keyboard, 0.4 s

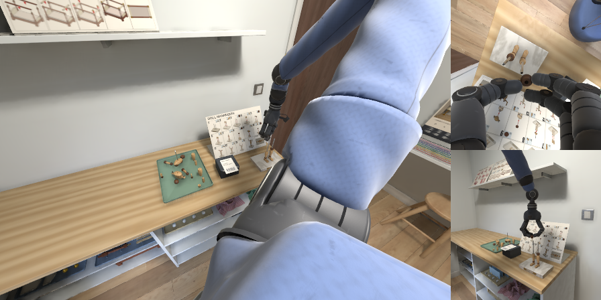R 248 514 729, -3 100 0, -66 -2 -75, 8, tips 0 -18 159, 15 18 161, -15 8 159. Base. Head -56 40. Camera 725, 0 64 76, 100 0 0

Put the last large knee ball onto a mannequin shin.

> d9 f11 w4 i1 l2 x8
